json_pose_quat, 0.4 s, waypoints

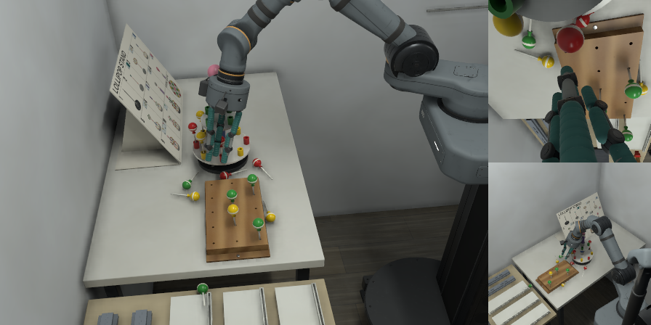R 671 19 126, 22 25 -95, -76 -57 -32, 30. Base. Camera 522 1007 906, 6 -77 -63, -100 -4 -4
{"arm": {"position": [0.671, 0.019, 0.126], "rotation": [0.160, -0.884, 0.438, -0.043], "gripper": 0.030}, "base": [0.000, 0.000, 0.000]}

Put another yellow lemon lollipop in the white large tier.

{"arm": {"position": [0.731, 0.053, 0.051], "rotation": [0.016, -0.857, 0.515, -0.018]}}
